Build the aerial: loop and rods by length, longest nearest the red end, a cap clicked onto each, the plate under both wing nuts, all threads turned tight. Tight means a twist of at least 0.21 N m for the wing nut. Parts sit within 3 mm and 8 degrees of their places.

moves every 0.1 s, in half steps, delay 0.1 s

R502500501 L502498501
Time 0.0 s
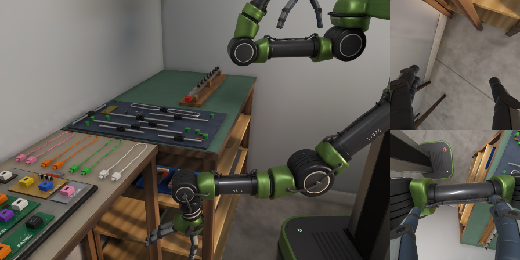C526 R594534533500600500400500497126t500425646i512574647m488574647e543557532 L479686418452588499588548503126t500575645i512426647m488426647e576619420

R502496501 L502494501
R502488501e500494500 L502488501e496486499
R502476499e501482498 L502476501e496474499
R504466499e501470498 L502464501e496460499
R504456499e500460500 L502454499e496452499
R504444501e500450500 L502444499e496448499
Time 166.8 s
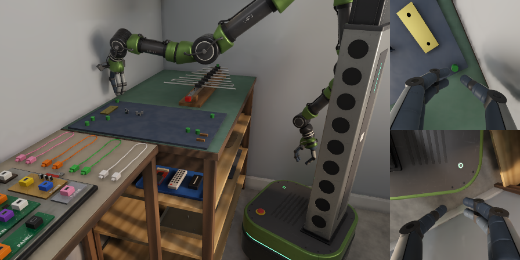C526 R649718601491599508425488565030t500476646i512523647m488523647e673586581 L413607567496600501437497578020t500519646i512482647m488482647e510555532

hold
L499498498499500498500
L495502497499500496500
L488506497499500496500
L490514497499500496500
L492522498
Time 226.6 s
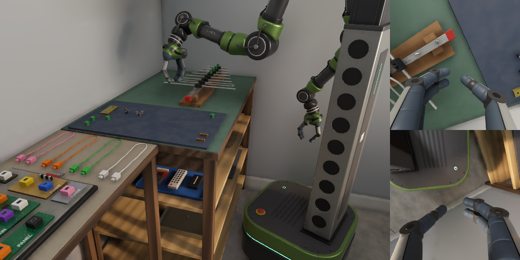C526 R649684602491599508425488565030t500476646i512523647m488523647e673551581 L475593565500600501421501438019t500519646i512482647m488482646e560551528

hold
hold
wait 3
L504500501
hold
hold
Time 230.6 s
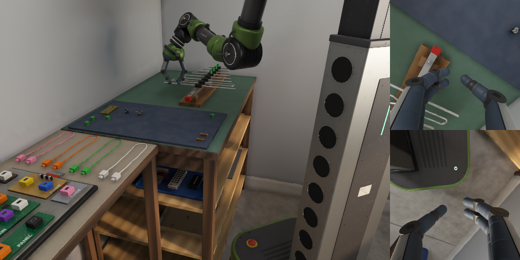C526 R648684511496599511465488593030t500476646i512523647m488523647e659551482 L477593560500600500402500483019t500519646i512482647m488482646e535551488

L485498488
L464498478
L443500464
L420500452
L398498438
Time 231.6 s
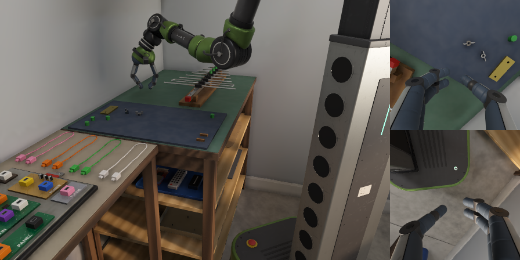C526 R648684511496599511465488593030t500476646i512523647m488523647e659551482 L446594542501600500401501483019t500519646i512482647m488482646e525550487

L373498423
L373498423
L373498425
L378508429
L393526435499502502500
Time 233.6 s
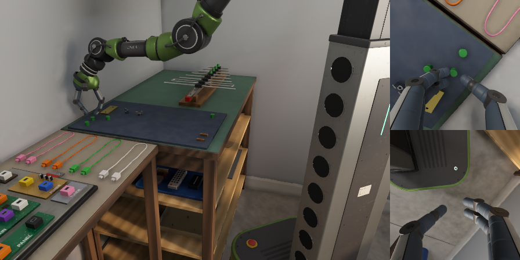C526 R648683511496599511465488593030t500476646i512523647m488523647e659551482 L400611514500600500401500484020t500519646i512482647m488482646e496537486

L502524499
L502514501
L502508501
hold
hold
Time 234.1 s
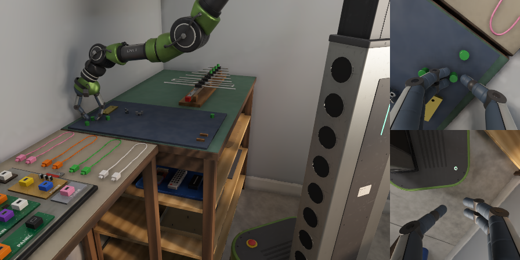C526 R648683511496599511465488593030t500476646i512523647m488523647e659551482 L400615514500600500401500484020t500519646i512482647m488482646e495536487

hold
Lt500494500i500506500m500505500
hold
L502498499t500494500i500506500
Lt500494500i500506500m500505500
Lt500499499i500506499m500505500
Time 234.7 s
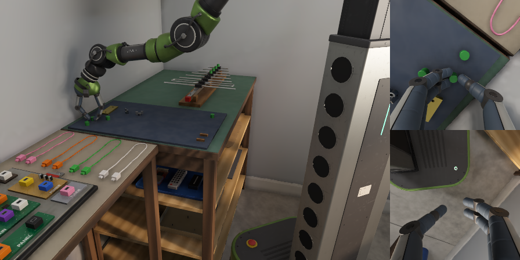C526 R648683511496599511465488593030t500476646i512523647m488523647e659551482 L400616514500600500401500484010t500514646i512487647m488486647e495536487

Lt500497499i500502499m500501500
Lt500494497i500504498m500503498
Lt500490496i500505497m500504497
Lt500490496i500507497m500506497
hold
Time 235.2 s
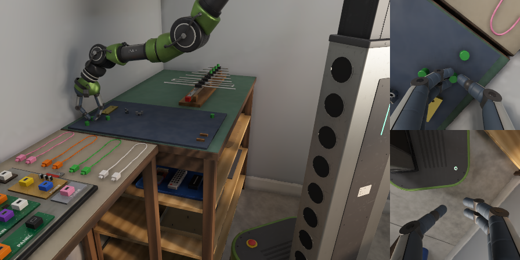C526 R648683511496599511465488593030t500476646i512523647m488523647e659551482 L400616514500600500401500484006t500512645i512489647m488488646e495536487

Lt500492497
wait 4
L502496499
hold
hold
L502488499
L502476499
L502454499500502500500
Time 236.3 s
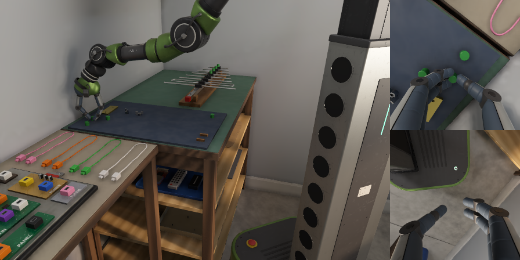C526 R648683511496599511465488593030t500476646i512523647m488523647e659551482 L400615514500600500401500484005t500511645i512489647m488488646e495536487

L506434502
L517410513500506500500
L536402530500510500500
L563418558500514500500
L588446581500516500500
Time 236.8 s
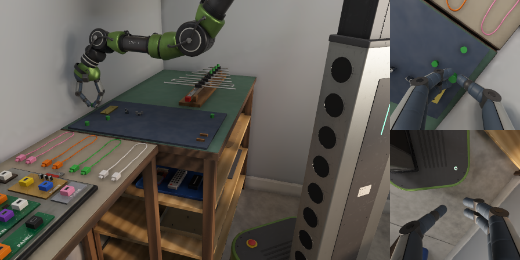C526 R648683511496599511465488593030t500476646i512523647m488523647e659551482 L402600516499600500401499488005t500511645i512489647m488488646e500540486

L603474597500518500500
L607490603500518500500
L609498603501518498500
L608498601501520498500
L608498601501520498500
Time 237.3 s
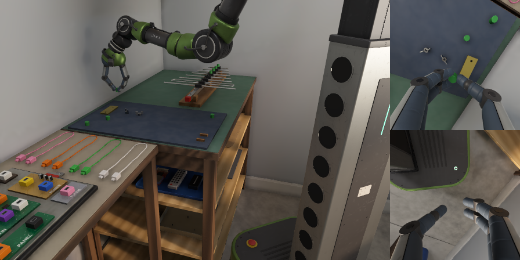C526 R648684511496599511465488593030t500476646i512523647m488523647e659551482 L424593537499600500400499501005t500511645i512489647m488488646e513545489

L608498601500522500500
L610500601501522498500
L608498601501522498500
L607498603501522498500
L607498603500522500500
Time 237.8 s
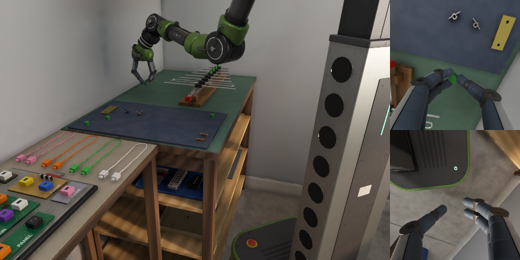C526 R648684511496599511465488593030t500476646i512523647m488523647e659551482 L448593560499600500402499518005t500511645i512489647m488488646e523547494

L608498601500524500500
L608498601502522501500
L608498601502522499500
L608500601501522498500
L607498603501522498500
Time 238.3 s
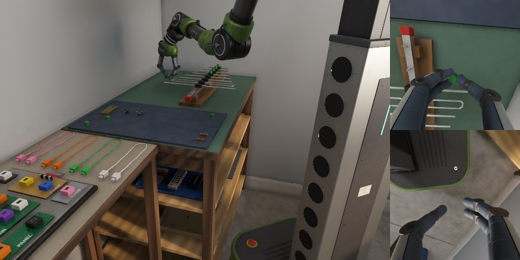C526 R648684511496599511465488593030t500476646i512523647m488523647e659551482 L472594584499600500406499535005t500511645i512489647m488488646e529546502

L607498603500520500500
L608498601502520501500
L608498601502518499500
L606498600502518499500
L603498597501516498500
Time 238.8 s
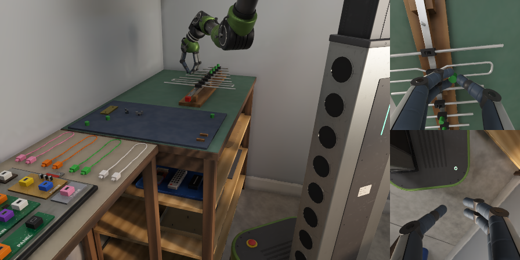C526 R648684511496599511465488593030t500476646i512523647m488523647e659551482 L496594608499600500413499550005t500511645i512489647m488488646e534540515

L595498587500514500500
L580500575500510500500
L553512549502506501500
L528522526502504499500t500493497i500507497m500507497
L511524507
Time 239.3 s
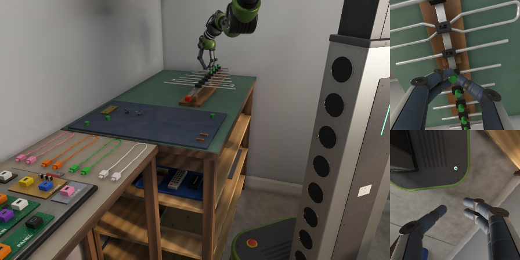C526 R648684512496599511465488593030t500476646i512523647m488523647e659551482 L516594627499600499418500558005t500511645i512489647m488488646e540528531

L502516501
L499508498
hold
hold
hold
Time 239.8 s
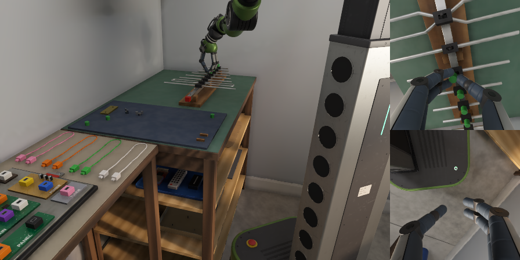C526 R648684511496599511465488593030t500476646i512523647m488523647e659551482 L517598628500600500419500559005t500511645i512490646m488488646e540527533

hold
hold
hold
L497498497
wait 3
L498500499499500498500
L496502501500500494500
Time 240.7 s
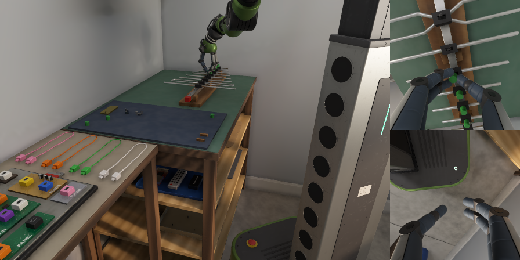C526 R648684511496599511465488593030t500476646i512523647m488523647e659551482 L516598628500600500419500559005t500511645i512490646m488488646e540527533

L495504503499500489500
L496508501499500489500
L498508499
L499510498
L499510498
